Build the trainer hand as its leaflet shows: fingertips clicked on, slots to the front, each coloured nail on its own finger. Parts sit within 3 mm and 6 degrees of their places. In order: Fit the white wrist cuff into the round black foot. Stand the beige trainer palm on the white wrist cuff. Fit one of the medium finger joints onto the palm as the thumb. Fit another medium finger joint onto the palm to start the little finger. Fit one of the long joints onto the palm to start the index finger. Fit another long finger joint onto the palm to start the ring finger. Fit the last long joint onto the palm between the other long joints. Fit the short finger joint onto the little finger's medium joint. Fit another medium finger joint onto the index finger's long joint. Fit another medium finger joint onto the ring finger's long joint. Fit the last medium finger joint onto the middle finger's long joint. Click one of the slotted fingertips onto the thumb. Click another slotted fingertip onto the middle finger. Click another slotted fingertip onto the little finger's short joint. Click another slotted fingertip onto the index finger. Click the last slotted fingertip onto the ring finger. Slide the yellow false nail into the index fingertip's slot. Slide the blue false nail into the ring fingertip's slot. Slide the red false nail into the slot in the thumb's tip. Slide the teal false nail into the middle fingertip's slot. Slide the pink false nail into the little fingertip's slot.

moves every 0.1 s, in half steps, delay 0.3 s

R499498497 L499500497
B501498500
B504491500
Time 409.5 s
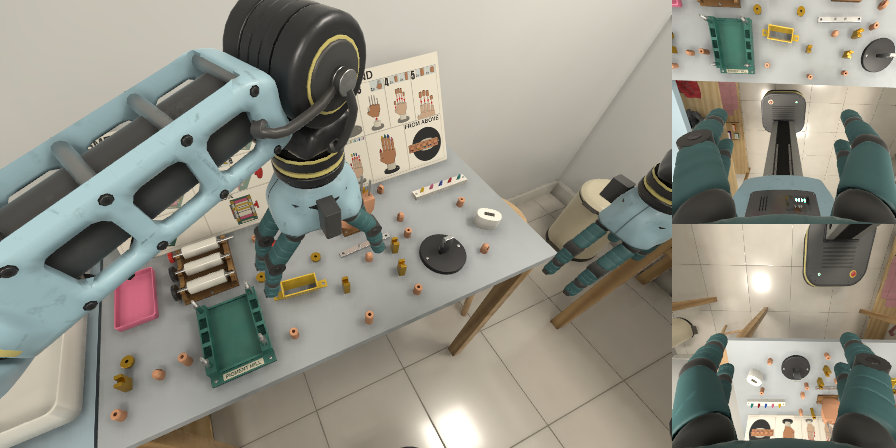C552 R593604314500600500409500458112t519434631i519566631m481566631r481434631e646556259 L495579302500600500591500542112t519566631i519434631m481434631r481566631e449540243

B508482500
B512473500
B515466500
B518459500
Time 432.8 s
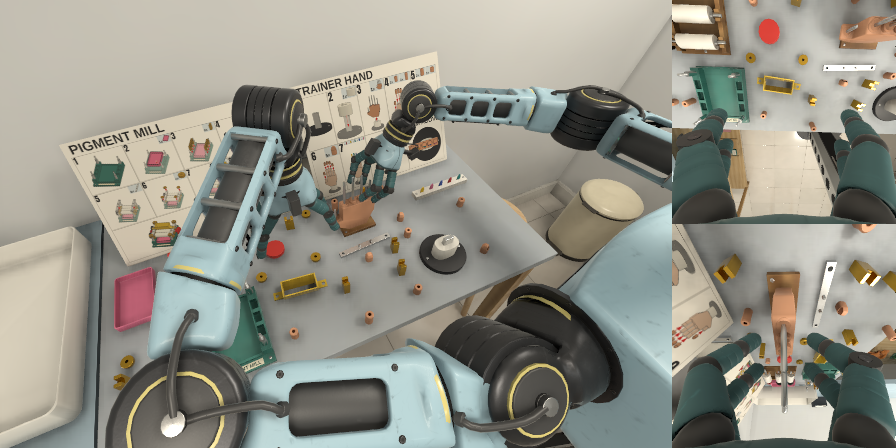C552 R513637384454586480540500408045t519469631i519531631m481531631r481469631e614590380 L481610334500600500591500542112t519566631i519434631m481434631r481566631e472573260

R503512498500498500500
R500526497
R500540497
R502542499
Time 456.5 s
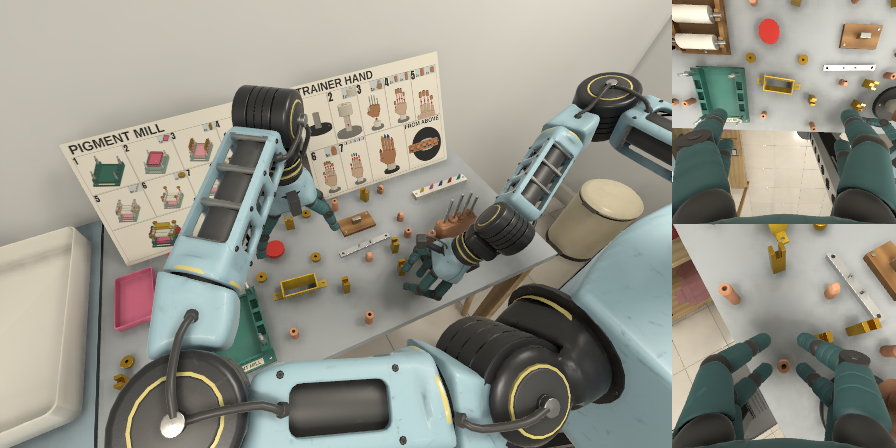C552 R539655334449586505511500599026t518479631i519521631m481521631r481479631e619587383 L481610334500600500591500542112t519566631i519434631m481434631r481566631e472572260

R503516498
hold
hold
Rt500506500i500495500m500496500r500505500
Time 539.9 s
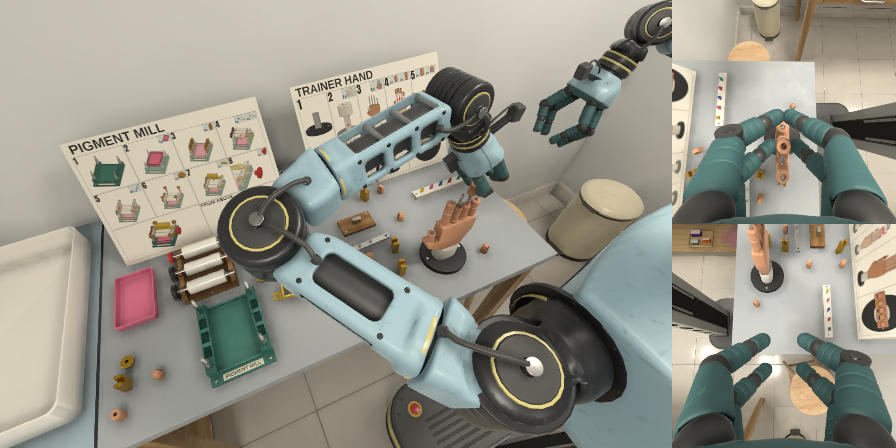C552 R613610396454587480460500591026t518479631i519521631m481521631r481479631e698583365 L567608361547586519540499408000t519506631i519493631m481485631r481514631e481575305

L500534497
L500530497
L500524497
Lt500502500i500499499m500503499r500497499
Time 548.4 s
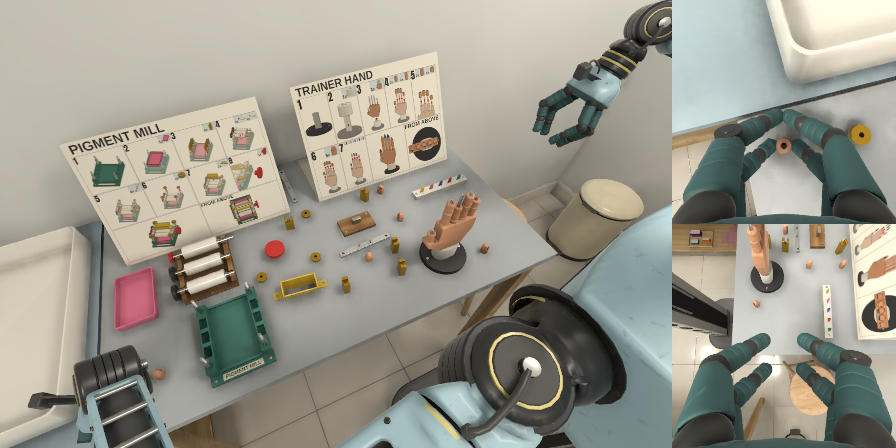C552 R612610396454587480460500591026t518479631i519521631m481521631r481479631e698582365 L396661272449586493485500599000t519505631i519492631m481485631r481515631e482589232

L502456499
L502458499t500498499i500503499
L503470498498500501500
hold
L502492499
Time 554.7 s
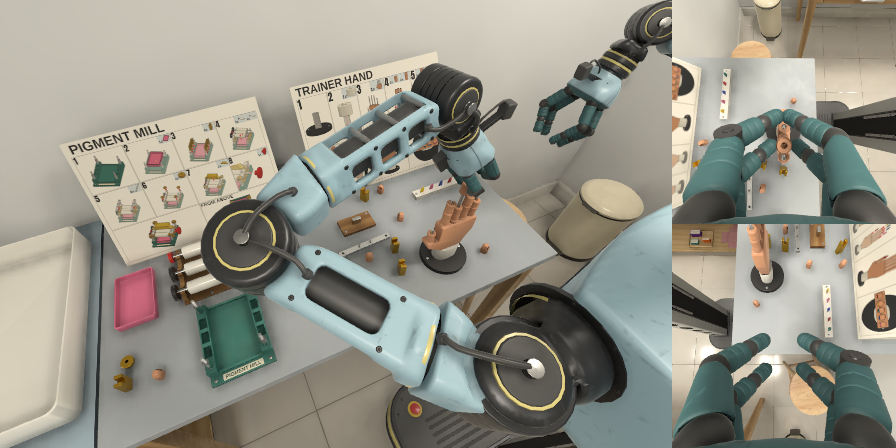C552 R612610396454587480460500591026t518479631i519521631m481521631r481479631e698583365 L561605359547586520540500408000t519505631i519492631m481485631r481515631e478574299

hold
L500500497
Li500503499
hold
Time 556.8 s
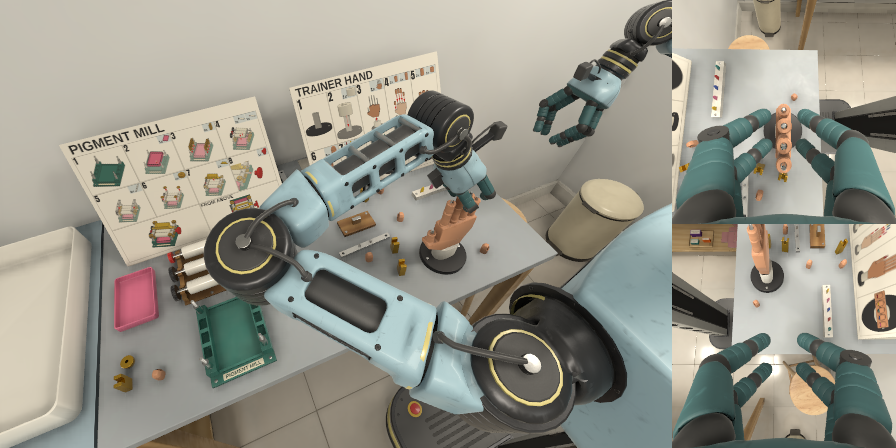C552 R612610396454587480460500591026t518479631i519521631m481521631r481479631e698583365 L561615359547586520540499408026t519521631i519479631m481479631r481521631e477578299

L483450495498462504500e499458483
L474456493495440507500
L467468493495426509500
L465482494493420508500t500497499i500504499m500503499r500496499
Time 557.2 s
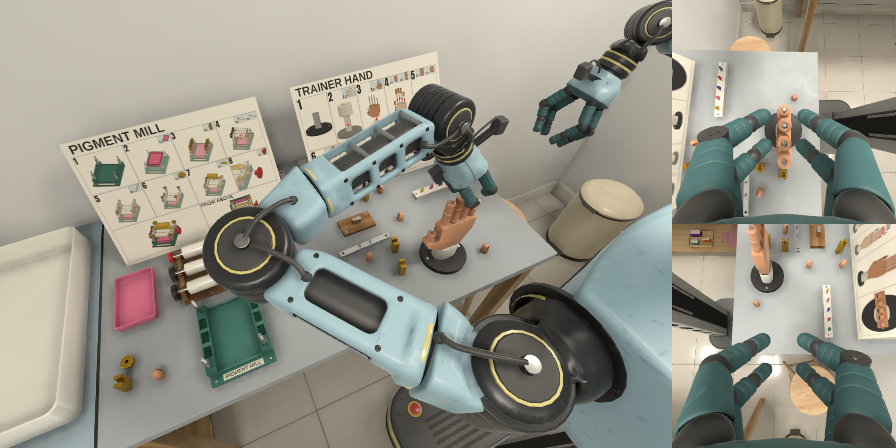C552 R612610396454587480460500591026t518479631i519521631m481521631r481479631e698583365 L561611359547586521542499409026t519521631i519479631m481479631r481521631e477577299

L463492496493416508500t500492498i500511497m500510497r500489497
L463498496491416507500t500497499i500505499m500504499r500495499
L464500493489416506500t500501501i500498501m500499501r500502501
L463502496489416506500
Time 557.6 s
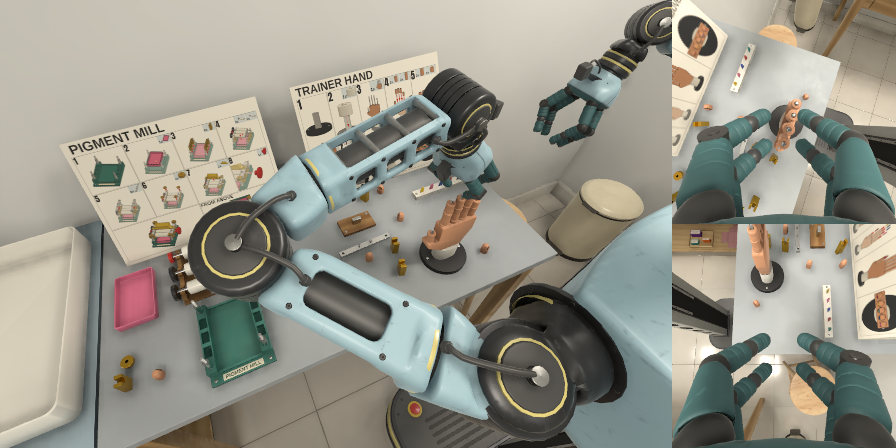C552 R613610396454587480460500591026t518479631i519521631m481521631r481479631e698583365 L557606358535588531567499426026t519521631i519479631m481479631r481521631e477569295

L463502496490414503500i500496501e518466514
L463504496490414503500t500501500e520466515
L463506496488416501500e521470517
L462512497488416501500e520474520
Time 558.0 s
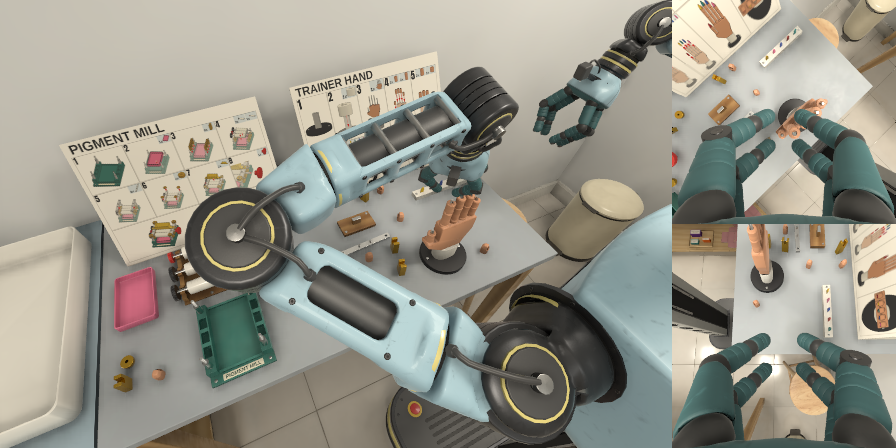C552 R612610396454587480460500591026t518479631i519521631m481521631r481479631e698583365 L549606358513591538595499470020t519518631i519482631m481482630r481518631e479564295

L462520497489416499500
L462536497490416497500
L462554497491416495500
L462570497491416495500
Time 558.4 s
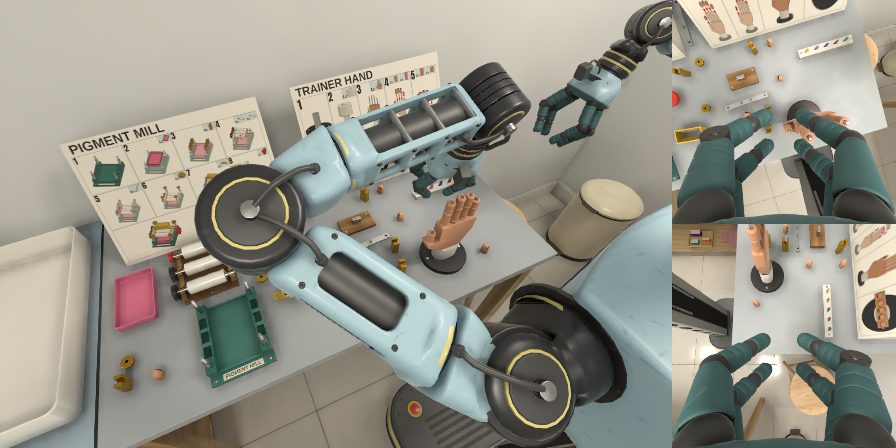C552 R613610396454587480460500591026t518479631i519521631m481521631r481479631e698583365 L543607358495594534599499517022t519519631i519481631m481481631r481519631e482559298

L462580497491416495500
L460586498492416493500
L459588496494416492500
L459588496495416491500e496532511
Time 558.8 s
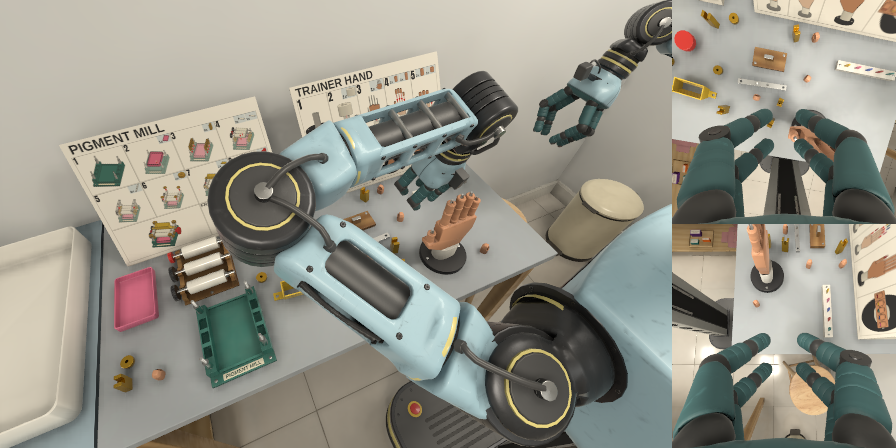C552 R613610396454587480460500591026t518479631i519521631m481521631r481479631e698582365 L537615358484596523580499560023t519519631i519481631m481481631r481519631e483560301

L459588496497416490500
L459588496497416490500
L459586496499416488500
L462586494500422490500
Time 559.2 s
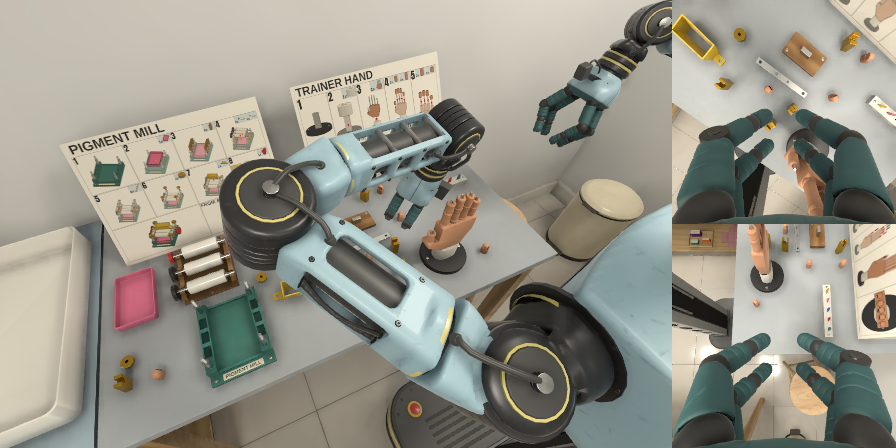C552 R613610396454587480460500591026t518479631i519521631m481521631r481479631e698582365 L530629357480598510543500590023t519519631i519481631m481481631r481519631e483565304

L466586496501432492500
L473576495502448493500
L483562495502468496500
L492542496502484499500
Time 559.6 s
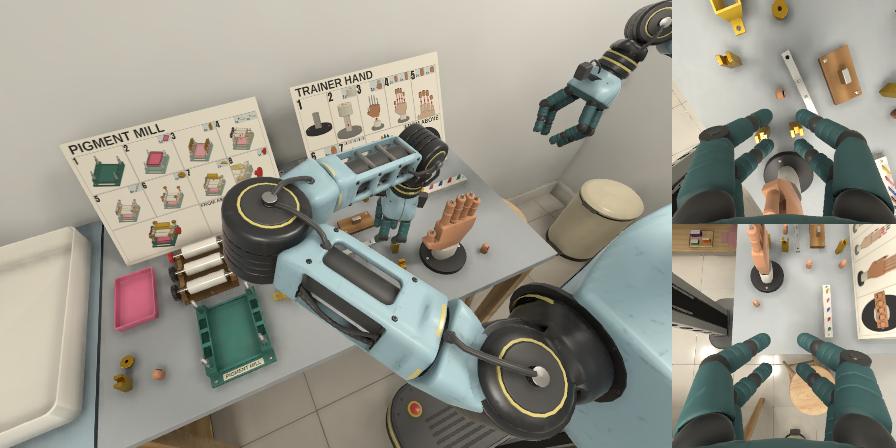C552 R612610396454587480460500591026t518479631i519521631m481521631r481479631e698583365 L524643357485599499498500600023t519519631i519481631m481481631r481519631e481572303

hold
hold
hold
hold
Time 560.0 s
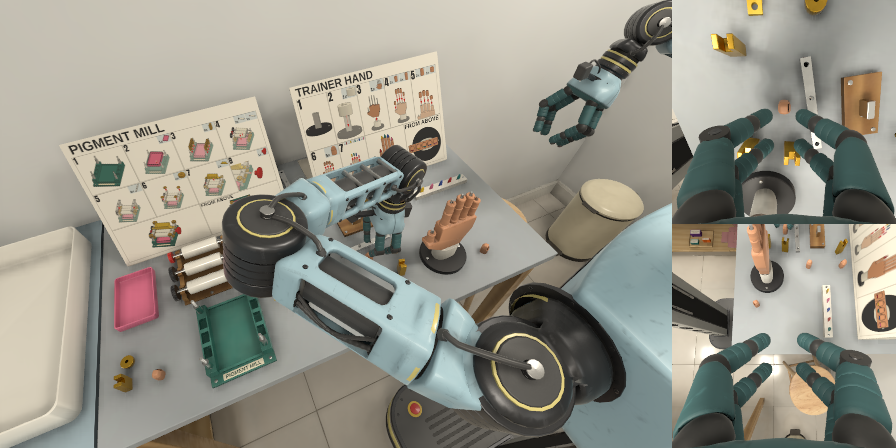C552 R612610396454587480460500591026t518479631i519521631m481521631r481479631e698583365 L521654357488599497475500597023t519519631i519481631m481481631r481519631e479577303

L502512499
L503524500
L503534500500500497500
L503538500
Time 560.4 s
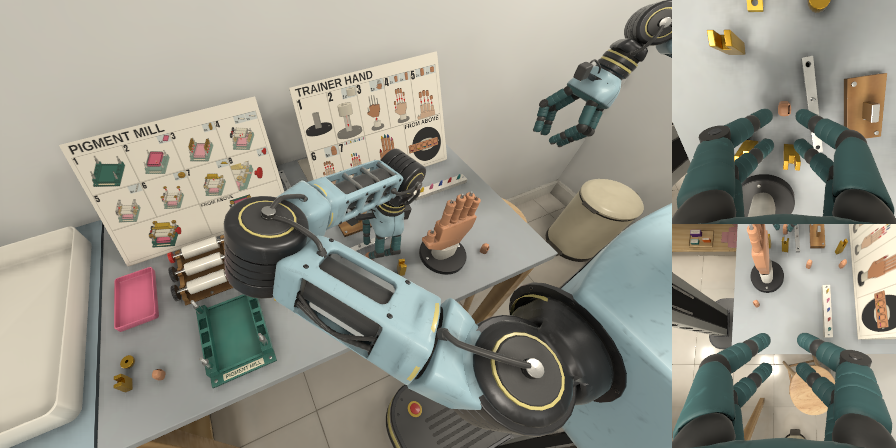C552 R612610396454587480460500591026t518479631i519521631m481521631r481479631e698583365 L521656357488599497474500597023t519519631i519481631m481481631r481519631e479578303

L502536499
L500530497
L500520497
hold
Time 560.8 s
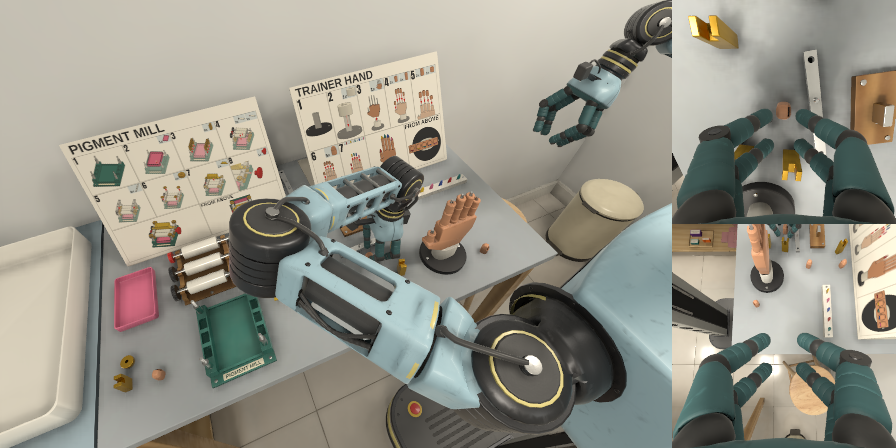C552 R612610396454587480460500591026t518479631i519521631m481521631r481479631e698583365 L521661357489599497474500597023t519519631i519481631m481481631r481519631e480580304

hold
Lt500495500i500505500m500504500r500495500
hold
Lt500495500i500505500m500505500r500495500
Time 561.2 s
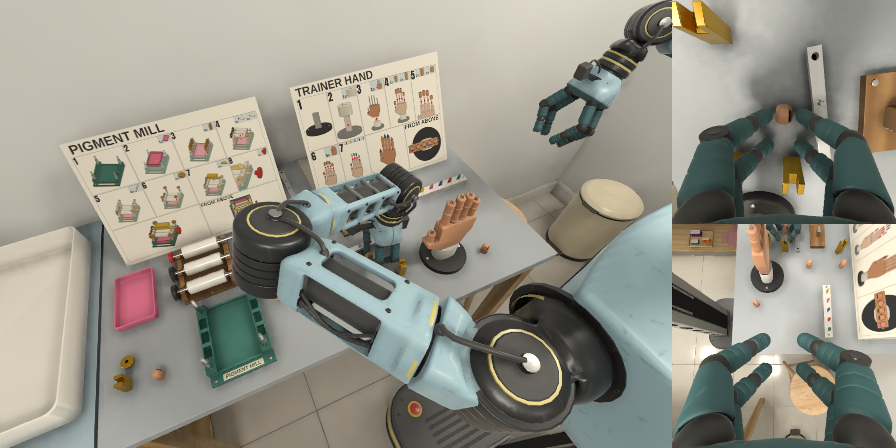C552 R612610396454587480460500591026t518479631i519521631m481521631r481479631e698583365 L521664357489599497474500597023t519519631i519481631m481481631r481519631e480582305

Lt500495500i500505500m500505500r500495500
Lt500500499i500500499m500505500r500495500
Lt500501500m500505500r500495500
Li500500499m500505500r500495500
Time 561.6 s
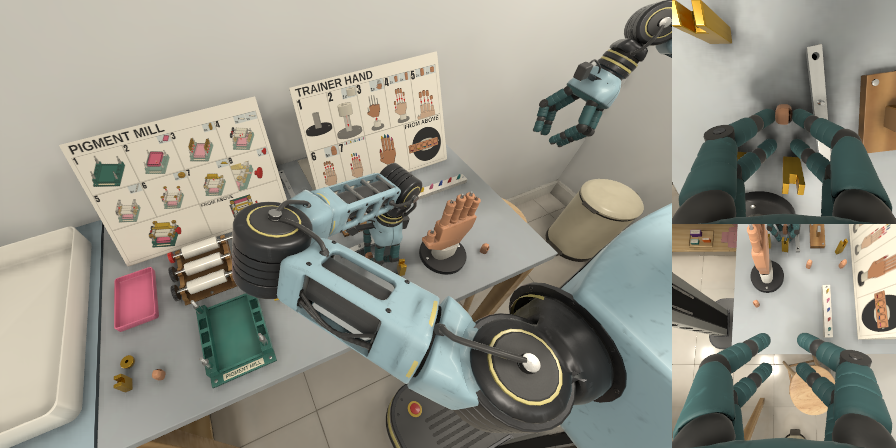C552 R612610396454587480460500591026t518479631i519521631m481521631r481479631e698583365 L521664357489599497474500597015t519515631i519484631m481485631r481514631e480582305

Lm500505500r500495500
Li500499500m500505500r500495500
Lt500498499i500501500m500501500r500499499
Lt500490496i500512496m500511494r500488494
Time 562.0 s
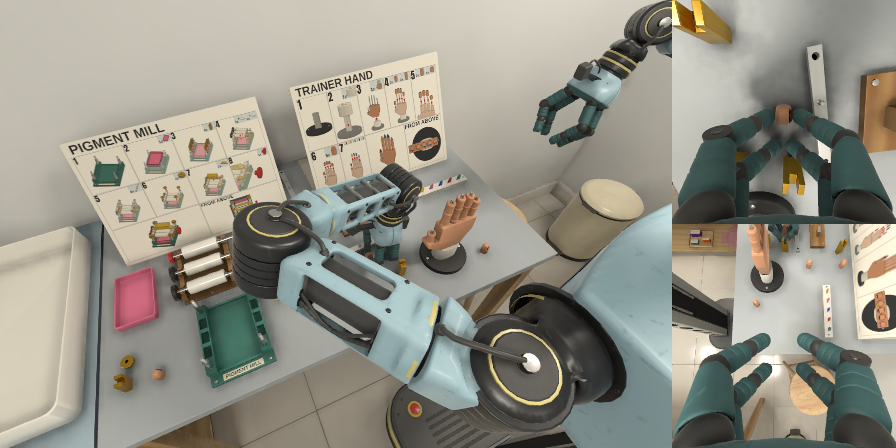C552 R612610396454587480460500591026t518479631i519521631m481521631r481479631e698583365 L521664357489599497474500597016t519516631i519484631m481491631r481509631e480582305

Lt500483492i500524489m500522486r500477486
Lt500479490i500531483m500529481r500471481
Lt500481491m500527482
hold
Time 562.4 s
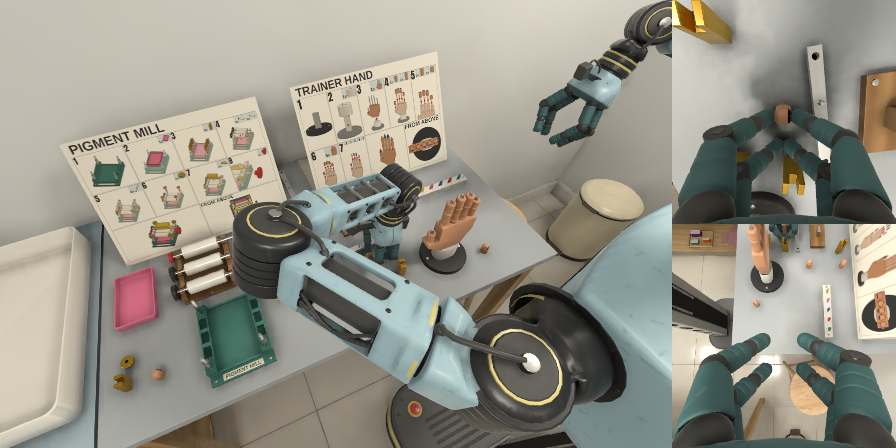C552 R612610396454587480460500591026t518479631i519521631m481521631r481479631e698583365 L521664357489599497474500597014t519514631i519484631m481493631r481506631e480582305

hold
L499482498e500486500
Re498504504 L499466498
L499456498
L500460497
L500470497
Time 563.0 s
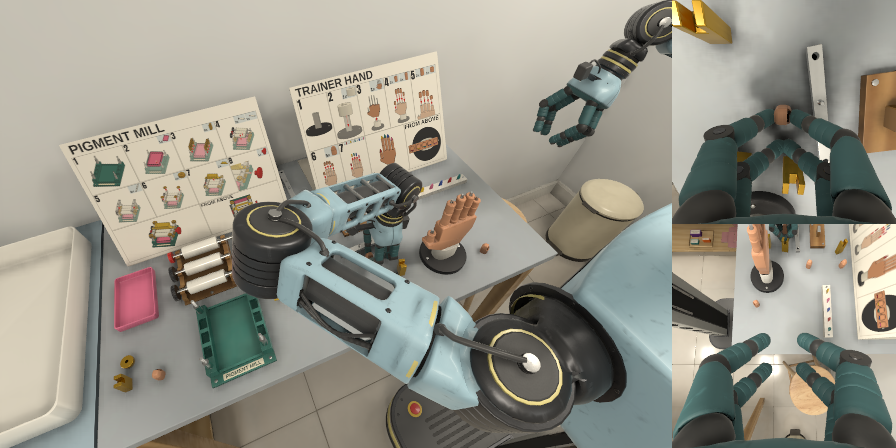C552 R612610396454587480460500591026t518479631i519521631m481521631r481479631e698582365 L521664357489599497474500597011t519512630i519485630m481495630r481505630e480582305

hold
hold
hold
hold
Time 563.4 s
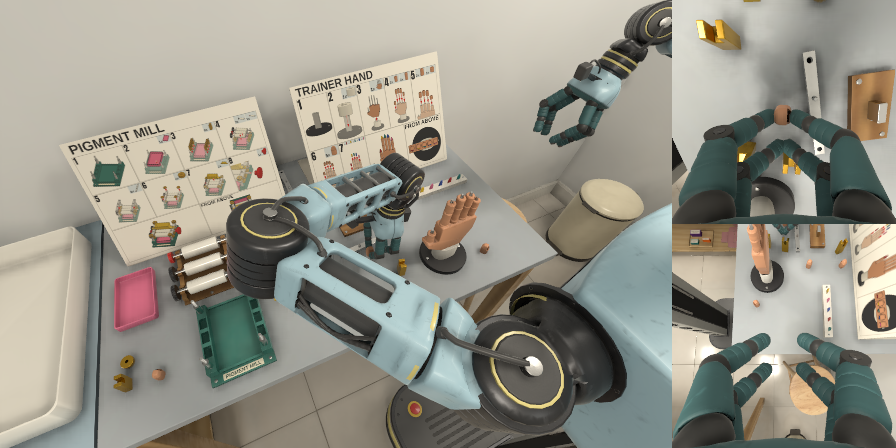C552 R613610396454587480460500591026t518479631i519521631m481521631r481479631e698583365 L521658357489599497474500597011t519512630i519485630m481495630r481505630e479579304

L502488496500510500500e503486500
L503476495500524500500e499484496
L507464492500544500500e499478493
L510458490498562501500
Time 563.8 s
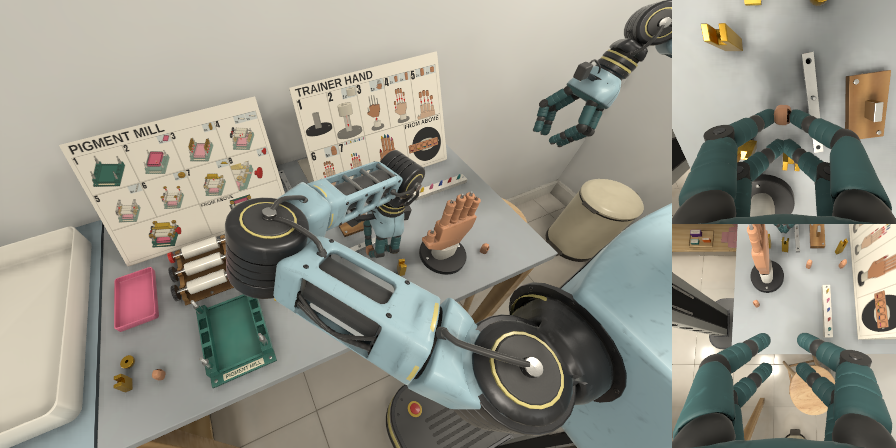C552 R612610396454587480460500591026t518479631i519521631m481521631r481479631e698583365 L521657357489599497474500597011t519512630i519485630m481495630r481505630e479579303

L511460489498576501500
L513462487498582501500
L512468486498584501500
L512470486500586500500
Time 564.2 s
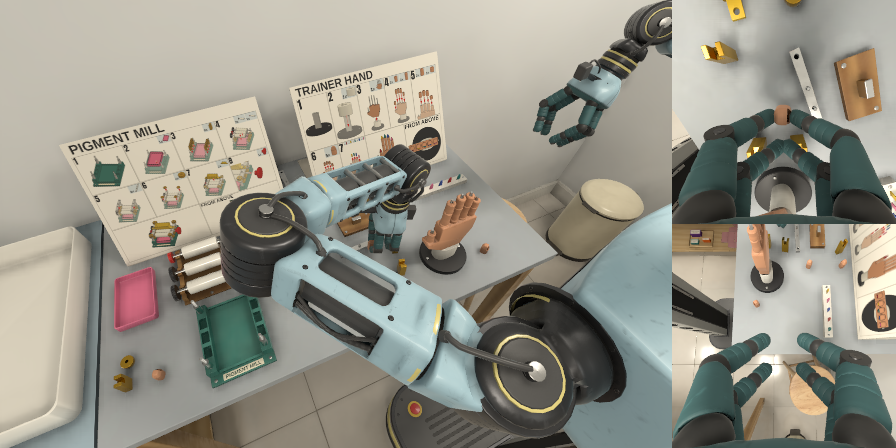C552 R612610396454587480460500591026t518479631i519521631m481521631r481479631e698583365 L522651356488599500500500600011t519512630i519485630m481495630r481505630e479576302

L512472486500586500500
L513472487500586500500
L513474487498586501500e495488484
L513474487498586501500e494488482
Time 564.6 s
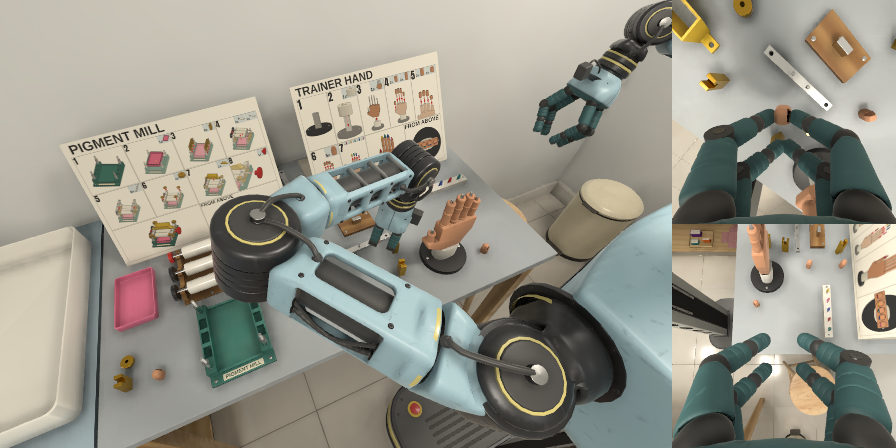C552 R612610396454587480460500591026t518479631i519521631m481521631r481479631e698583365 L524646354489599505545501589011t519512630i519485630m481495630r481505630e478573300

L513474487498586501500e494492482
L513474487500586500500t500483492i500531482e494492479
L512474486500586500500
L512474486500586500500
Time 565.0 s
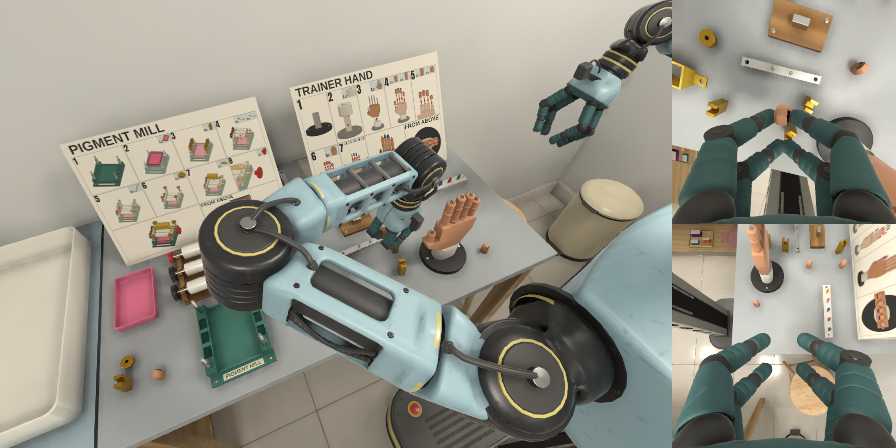C552 R612610396454587480460500591026t518479631i519521631m481521631r481479631e698583365 L527642353492599509582502558011t519512630i519485630m481495630r481505630e477572296

L513474487500586500500
L513474487500586500500
L511474489501586502500
L511474489501586502500
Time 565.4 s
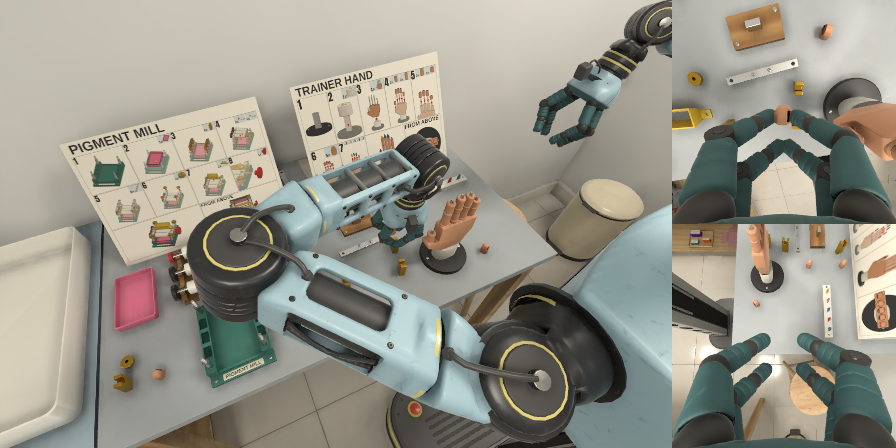C552 R612610396454587480460500591026t518479631i519521631m481521631r481479631e698583365 L529638351497599512599502513011t519512630i519485630m481495630r481505630e476571293

L511474489501586502500e497494487
L513474487500586500500
L513474487500586500500
L513474487500584500500
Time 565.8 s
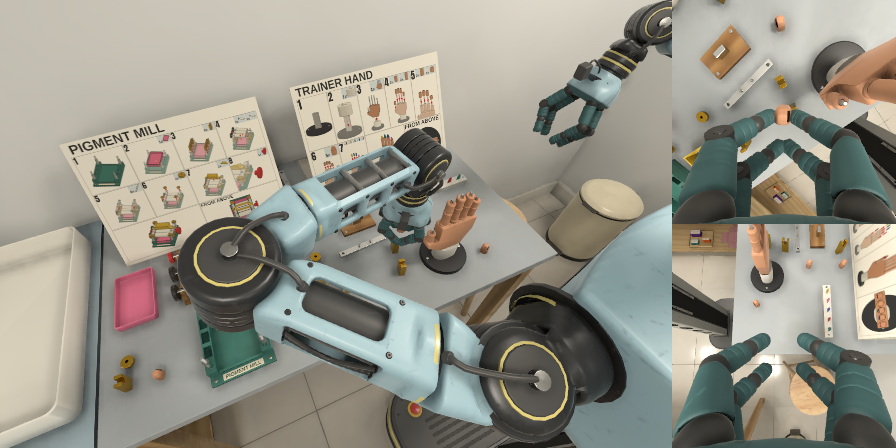C552 R612610396454587480460500591026t518479631i519521631m481521631r481479631e698583365 L531633350502599513594503466011t519512630i519485630m481495630r481505630e475571290

L511478489500578500500
L510484490500568500500
L507494492500552500500
L505502493500536500500
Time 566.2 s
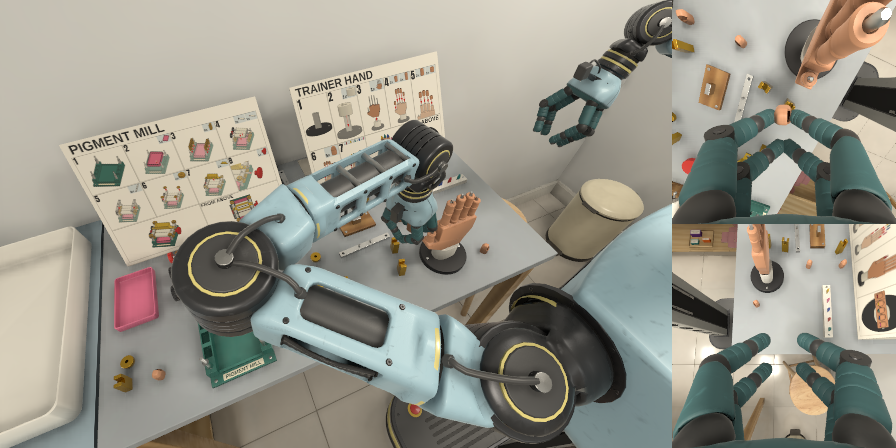C552 R612610396454587480460500591026t518479631i519521631m481521631r481479631e698583365 L533629348507599511567503426011t519512630i519485630m481495630r481505630e475571288

hold
hold
hold
hold
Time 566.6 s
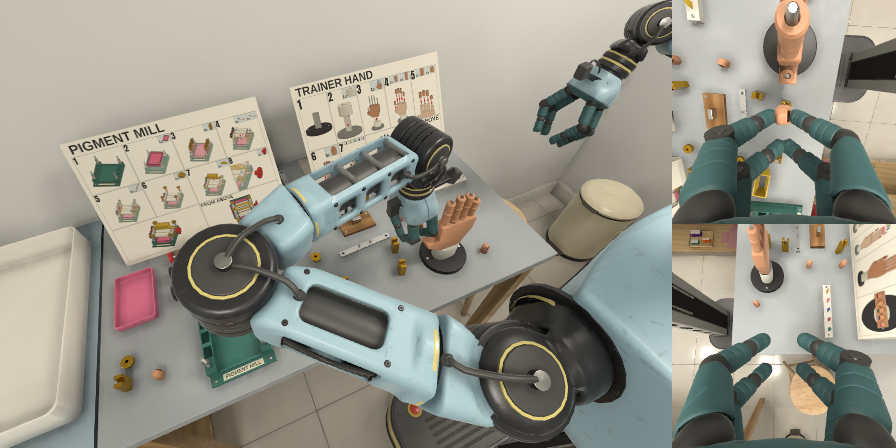C552 R612610396454587480460500591026t518479631i519521631m481521631r481479631e698583365 L534628347510599508544503410011t519512630i519485630m481495630r481505630e474571288

hold
L514502505500502500500
L529504511e513488533
L545506515502502499500
L550508519
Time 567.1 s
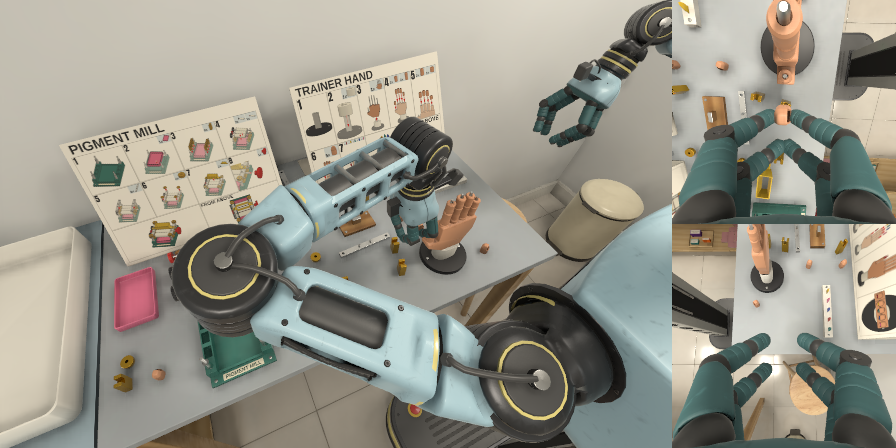C552 R612610396454587480460500591026t518479631i519521631m481521631r481479631e698583365 L534629347510599508542503409011t519512630i519485630m481495630r481505630e474572288

L542512515
L526516507
L511518501500500497500
L500516497501500494500
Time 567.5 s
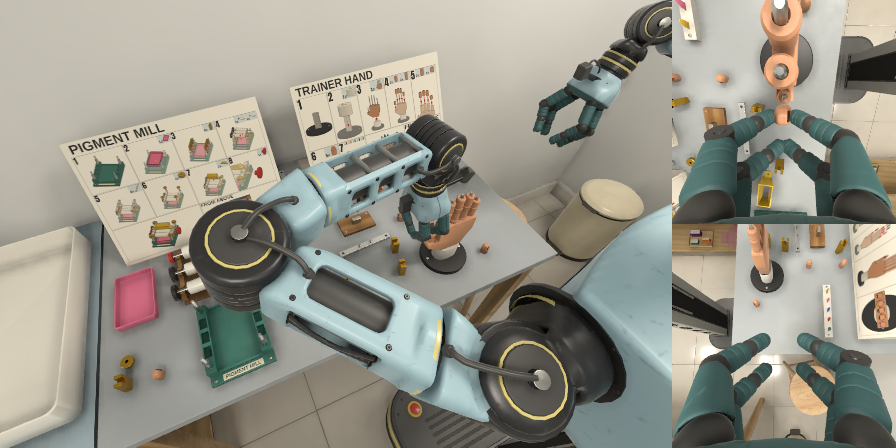C552 R612610396454587480460500591026t518479631i519521631m481521631r481479631e698583365 L541630350510599508541503409011t519512630i519485630m481495630r481505630e477570294

L496514495502500493500
L493514495504500492500
L496516495
L498518497
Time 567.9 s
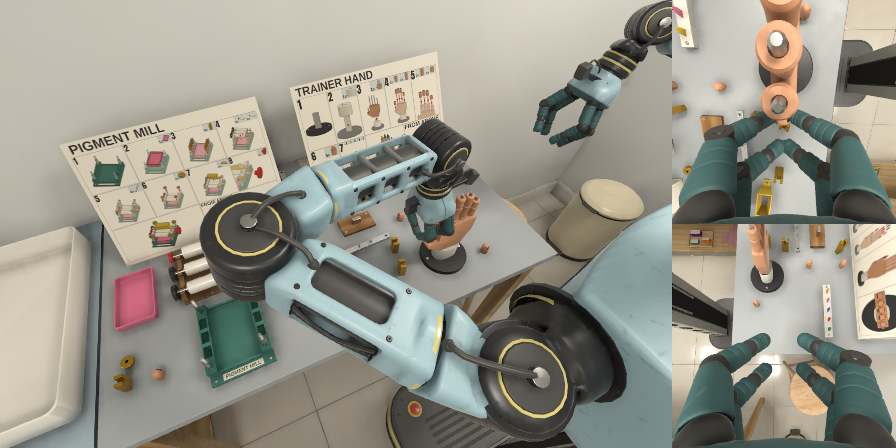C552 R612610396454587480460500591026t518479631i519521631m481521631r481479631e698583365 L543632350512599508541503409011t519512630i519485630m481495630r481505630e478571298

L499520498
L500522497500500500500
L500520497
hold
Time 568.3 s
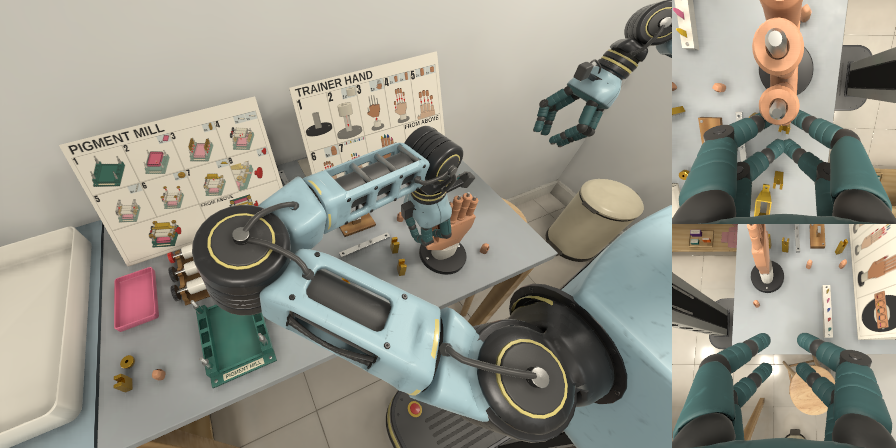C552 R612610396454587480460500591026t518479631i519521631m481521631r481479631e698583365 L543634350515598510541503409010t519512630i519486630m481495630r481505630e476572295

hold
hold
L503504498
L504498499498500504500
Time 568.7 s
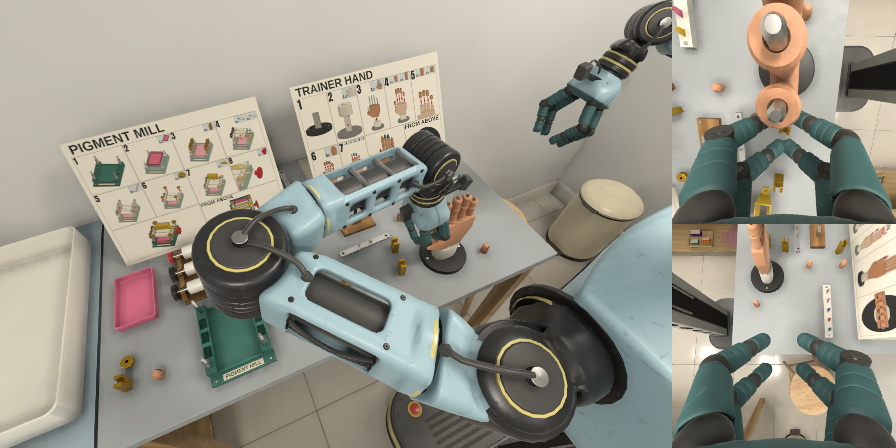C552 R612610396454587480460500591026t518479631i519521631m481521631r481479631e698583365 L542635350516598511541504409010t519513630i519486630m481495630r481505630e476573295

L507494499496500508500
L508492501496500511500
L508490501494500512500
L508488501
L504490499
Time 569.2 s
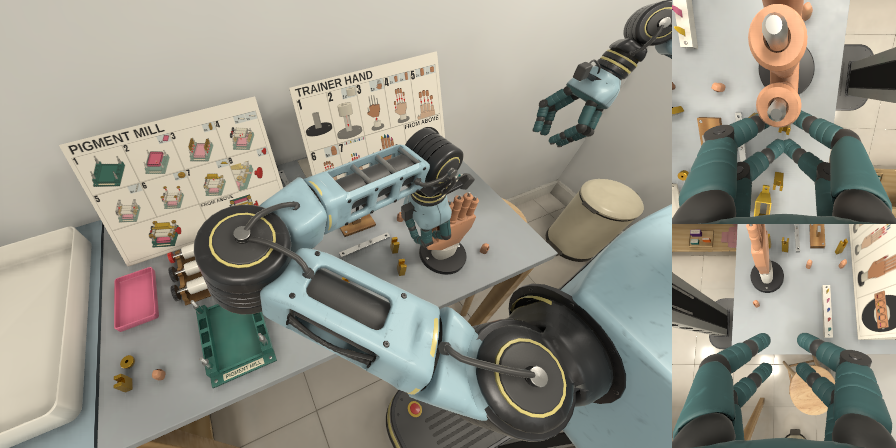C552 R612610396454587480460500591026t518479631i519521631m481521631r481479631e698583365 L543635350514599510541503409010t519513630i519486630m481495630r481505630e477573296

hold
L500496497498500501500
hold
hold
